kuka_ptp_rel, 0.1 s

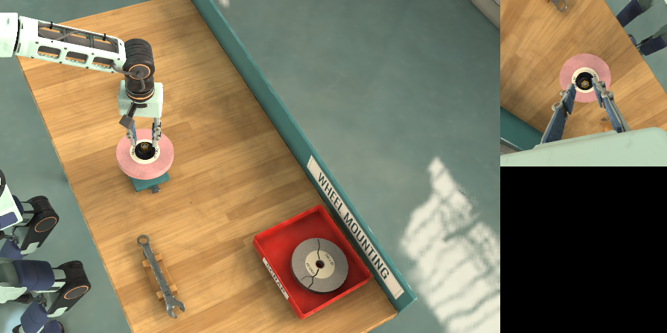R joints 7 9 -12 103 2 67 102, 437 -136 180, 1 -1 -100, -85 53 -1, 40. Torso joints 283. Camera 108 -882 1324, 38 40 -83, 84 -53 13

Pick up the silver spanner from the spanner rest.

PTP_REL {A1 1.56, A2 -0.44, A3 0.13, A4 0.58, A5 -0.17, A6 -0.58, A7 -10.34}
